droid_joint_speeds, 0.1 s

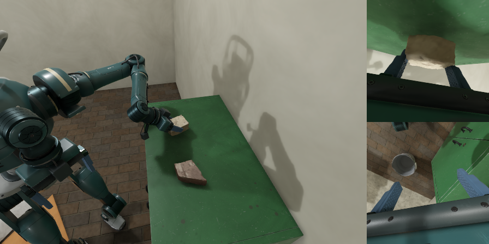R joints 115 11 -89 100 -65 91 -91, 351 30 180, 0 0 -100, 0 100 0, 110. L joints 79 83 -87 132 -139 105 -68, 372 463 60, 27 67 -69, -92 39 1, 70. Torso joints 371. Camera 726 -6 624, -40 61 -68, 83 55 0

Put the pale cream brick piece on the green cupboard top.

[0.00, 0.00, 0.00, 0.00, 0.00, 0.00, 0.00, 0.00, 0.00, 0.00, 0.00, 0.00, 0.00, 0.00, 0.00, 0.45, 0.000]
